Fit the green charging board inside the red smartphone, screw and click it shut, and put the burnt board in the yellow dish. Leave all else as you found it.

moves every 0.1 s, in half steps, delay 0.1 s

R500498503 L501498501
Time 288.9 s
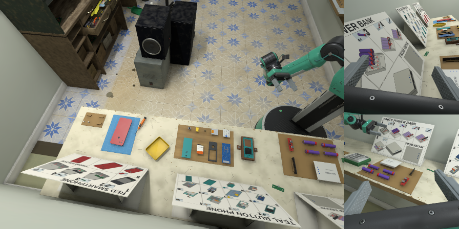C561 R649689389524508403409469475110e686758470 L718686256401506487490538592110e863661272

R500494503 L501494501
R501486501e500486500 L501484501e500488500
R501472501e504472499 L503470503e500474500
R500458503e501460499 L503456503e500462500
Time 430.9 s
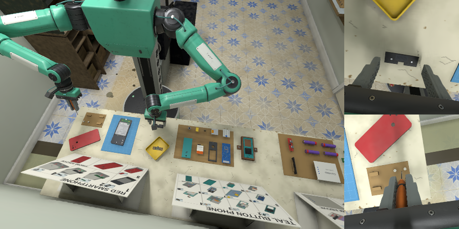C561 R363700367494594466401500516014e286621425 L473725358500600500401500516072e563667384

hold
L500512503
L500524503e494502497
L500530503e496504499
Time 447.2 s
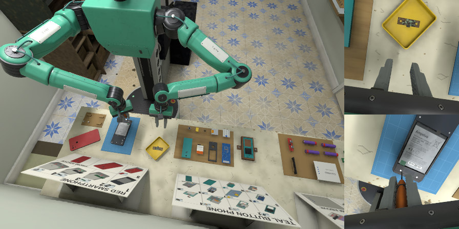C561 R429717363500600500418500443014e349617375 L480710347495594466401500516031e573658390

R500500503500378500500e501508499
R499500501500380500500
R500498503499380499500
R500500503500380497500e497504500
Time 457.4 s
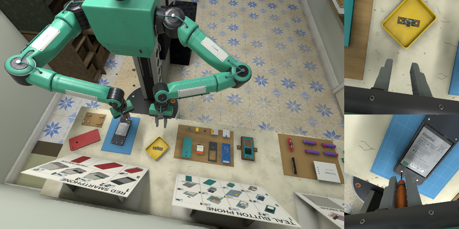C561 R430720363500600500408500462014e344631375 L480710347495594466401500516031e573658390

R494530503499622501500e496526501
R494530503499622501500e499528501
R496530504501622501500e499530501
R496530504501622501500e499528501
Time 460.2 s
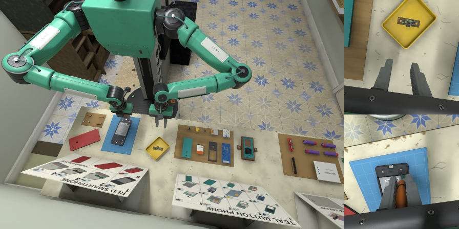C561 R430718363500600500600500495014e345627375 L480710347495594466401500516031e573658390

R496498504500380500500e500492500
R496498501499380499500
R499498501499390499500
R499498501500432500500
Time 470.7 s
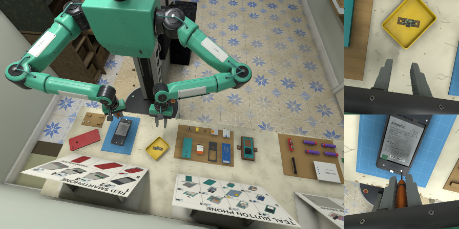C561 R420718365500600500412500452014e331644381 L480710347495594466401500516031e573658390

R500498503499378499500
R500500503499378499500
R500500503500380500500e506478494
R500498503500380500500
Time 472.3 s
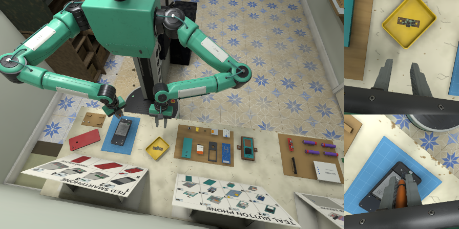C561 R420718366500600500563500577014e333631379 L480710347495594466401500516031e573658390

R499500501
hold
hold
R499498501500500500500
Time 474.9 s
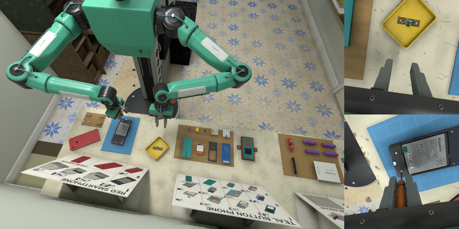C561 R420720366500600500459500409015e331647382 L480710347495594466401500516031e573658390

R494528500499622501500
R494528500499622501500
R496528501500624500500
R494528503501624501500
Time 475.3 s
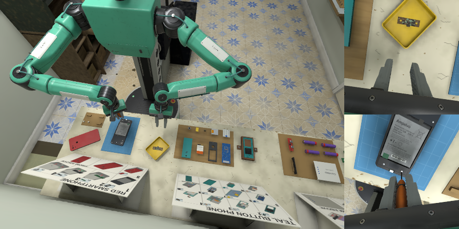C561 R420720365500600500403500474014e330652383 L480710347495594466401500516031e573658390

R494528503501622501500
R497528503501622501500e500538511
R497528503501622501500
R497524503501614501500
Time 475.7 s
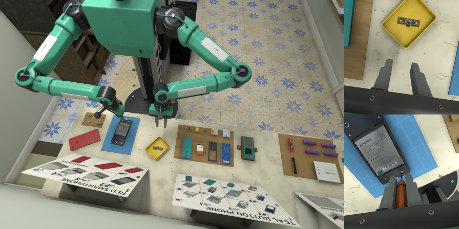C561 R419720365500600500426500568014e329659385 L480710347495594466401500516031e573658390

R497508503500572500500
R499492501500520500500
R499486501500458500500
R499486501500408500500
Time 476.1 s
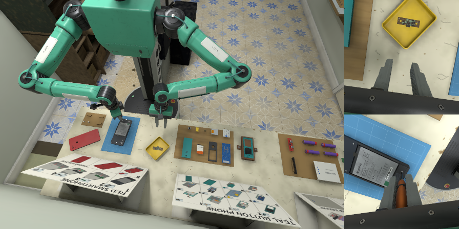C561 R419719365500600500456500590014e329660386 L480710346495594467401500516031e573658390

R499492501499384499500
R500496500499380499500e501468490
R499498501499380499500
R500498500499378499500
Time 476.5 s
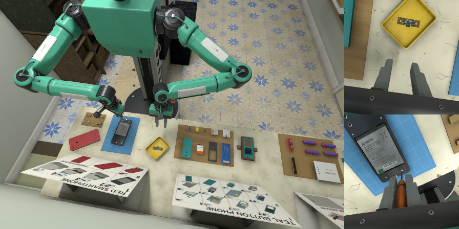C561 R419718365500600500407500538014e329656384 L480710347495594466401500516031e573658390

R501500501499378499500
R501500501499380499500e506472491
R500498503499380499500
R500498503499380499500
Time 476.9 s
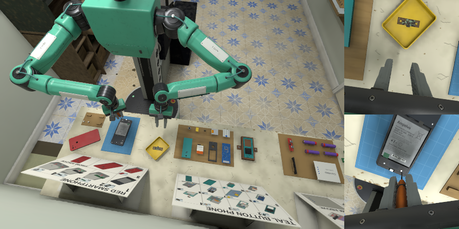C561 R420718365500600500418500442014e330648382 L480710347495594466401500516031e573658390

R500500503499380499500
R500500503500378500500
R499498504500378500500
R499498504499380499500e501476496
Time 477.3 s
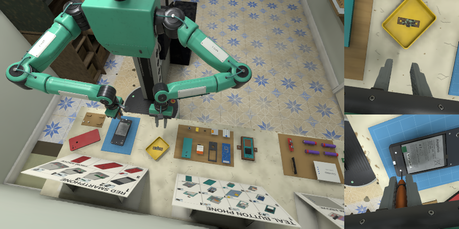C561 R420718365500600500494500400014e331645381 L480710347495594466401500516031e573658390

R500500506499380499500
R499498504499380499500
R499500504500380500500
R497498503500380500500
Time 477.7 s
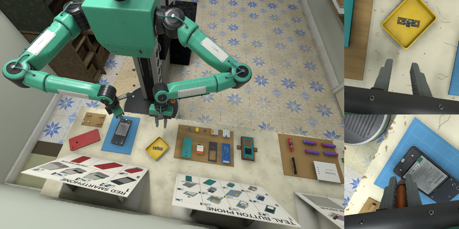C561 R420718365500600500565500424014e331641381 L480710347495594466401500516031e573658390

R499498504499378499500
R497500506499378499500e503480497
R496500504500380500500
R496498501500380500500
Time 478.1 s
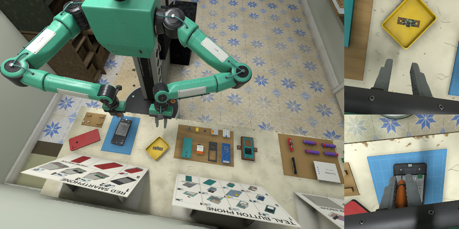C561 R420718366500600500600500503014e332638380 L480710347495594466401500516031e573658390

R496498501499380499500
R497498503499390499500
R497498503500430500500
hold
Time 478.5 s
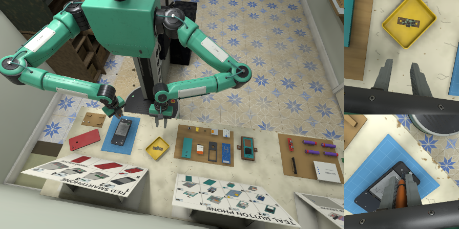C561 R419718366500600500563500578014e332635380 L480710347495594466401500516031e573658390

hold
hold
R499504501
R499510501
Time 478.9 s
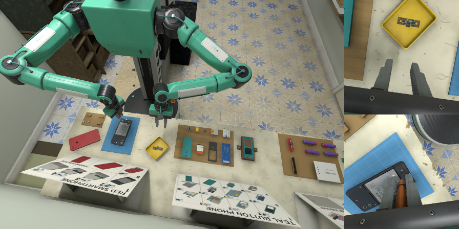C561 R419718366500600500554500584014e332634380 L480710347495594466401500516031e573658390

R499518504
R499522504499508499500
R499524504500548500500e500516500
R499528504500594500500
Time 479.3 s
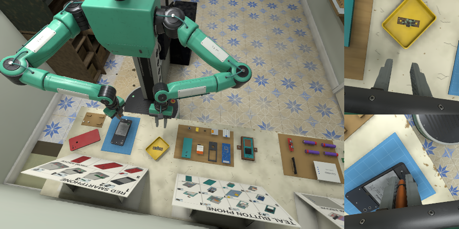C561 R419720366500600499559501581014e333636380 L480710347495594466401500516031e573658390

R500530503503616500500
R499530501503622500500
R499530501501622499500
R500530500501622499500
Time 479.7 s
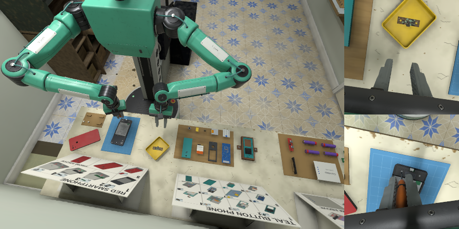C561 R420720366500600499600500500014e332640380 L480710347495594466401500516031e573658390

R500530500501622499500
R499530499501622499500
R499528499500622500500
R499528499500622500500e496534507
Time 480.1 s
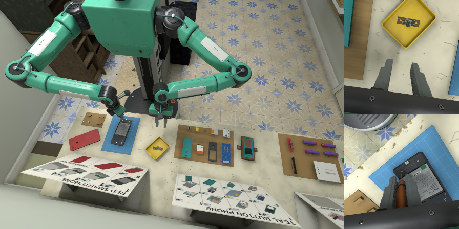C561 R420720366499600500563501423014e331645381 L480710347495594466401500516031e573658390

R497528497499622499500
R496528499499622499500
R496528499500624500500
R496528499500624500500
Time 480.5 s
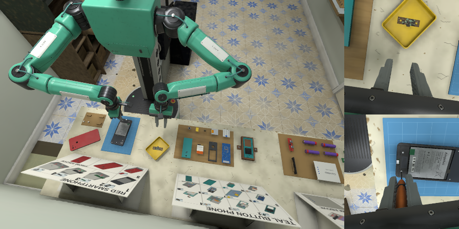C561 R420720366500600500491500400014e331649382 L480710347495594466401500516031e573658390

R496528499500622500500
R494528500499622501500
R494528500499622501500
R496528501499622501500e496538513
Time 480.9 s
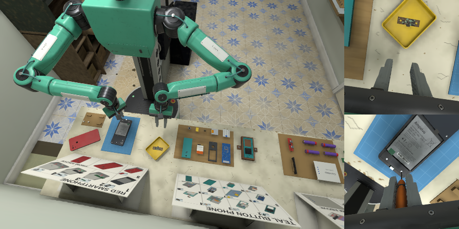C561 R420720365500600501412500453014e330657384 L480710347495594466401500516031e573658390

R496528501499622501500
R496528501500622500500
R494528503500622500500
R497528503500624500500
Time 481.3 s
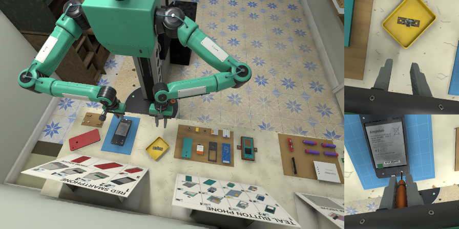C561 R419720365501600500408501539014e329663387 L480710347495594466401500516031e573658390

R497528503501624501500
R497524503503614500500e504540516
R499508501500572500500
R499492501500520500500
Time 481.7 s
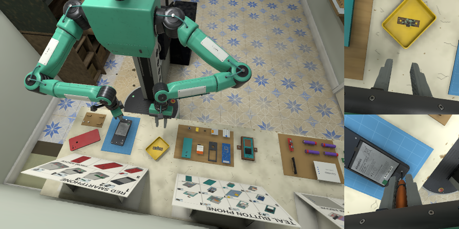C561 R419720366500600500456500590014e330668389 L480710347495594466401500516031e573658390

R500486500500458500500
R499484501499408499500
R499490501499384499500
R499496501499380499500
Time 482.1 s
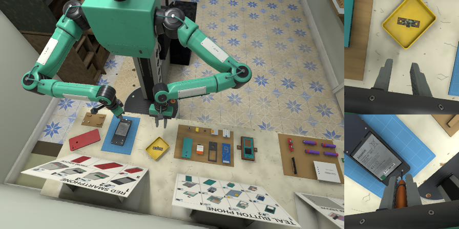C561 R419718365500600500424500565014e329666387 L480710347495594466401500516031e573658390

R500500500497380500500
R500500500497380500500
R500500503500380500500
R500498503500378500500e503466489
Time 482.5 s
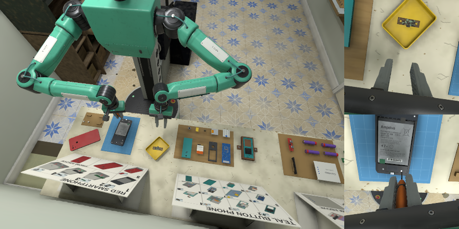C561 R419718365500600500401500483014e329659385 L480710347495594466401500516031e573658390

R500498503499378499500
R501498501499380499500
R500500503500380500500
R500500503500380500500
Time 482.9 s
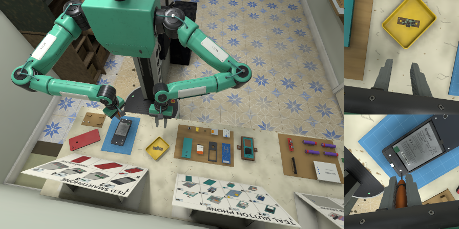C561 R420718365500600500462500408014e330652383 L480710347495594466401500516031e573658390

R499500504499380499500
R499498504499378499500
R499498504500378500500
R499498504500380500500e504472493
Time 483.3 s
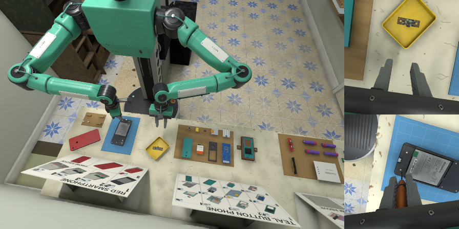C561 R420718365500600499538499407014e330649382 L480710347495594466401500516031e573658390

R499500504500380500500
R499498504499380499500
R497498506500380500500
R496498504500380500500
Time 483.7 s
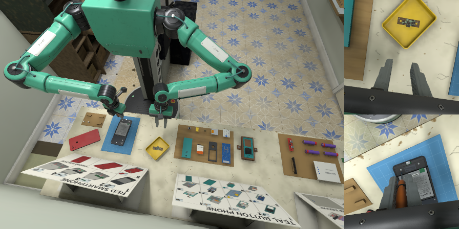C561 R420718366500600500598500481014e331642381 L480710347495594466401500516031e573658390

R497500503500378500500
R497500503499378499500
R496498501499382499500
R496498501500394500500e507480496
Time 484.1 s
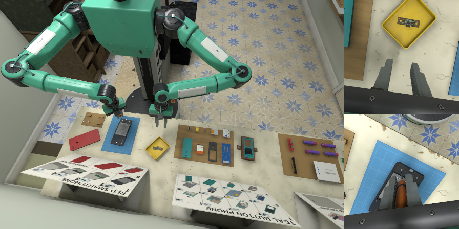C561 R420718366500600500583500556014e331640381 L480710347495594466401500516031e573658390

R497498503500434500500
R499498501500476500500
R499500501500496500500
hold
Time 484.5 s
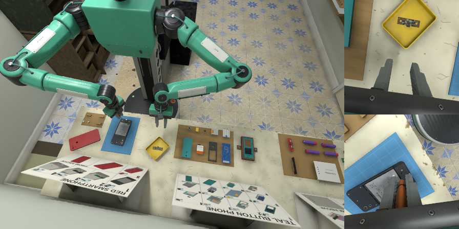C561 R419718366500600500555500584014e331637380 L480710347495594466401500516031e573658390

hold
R499504504
R499510504
R497518503
R499522501500508500500
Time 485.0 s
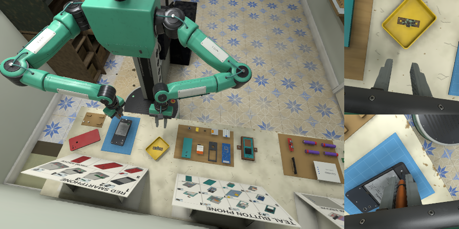C561 R419719366500600500555500584014e332638380 L480710347495594466401500516031e573658390

R499524501500546500500
R500528503500588500500
R499530501501610499500
R499530501501614499500
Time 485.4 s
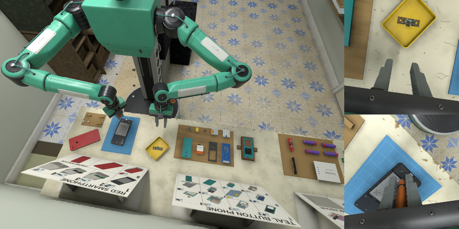C561 R420720366500600499584501554014e331641381 L480710347495594466401500516031e573658390

R500530500501616499500
R500528500500616500500
R499528499500616500500
R499530499501614499500
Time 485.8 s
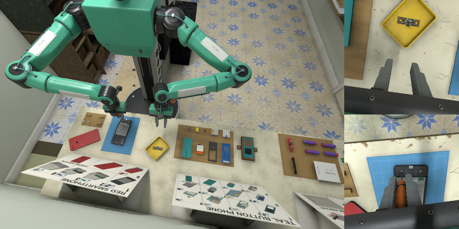C561 R420720366500600500599500484014e331645381 L480710347495594466401500516031e573658390

R496532499501614499500
R496536499500616500500e496540510
R496536499500616500500e496538510
R496536499500616500500
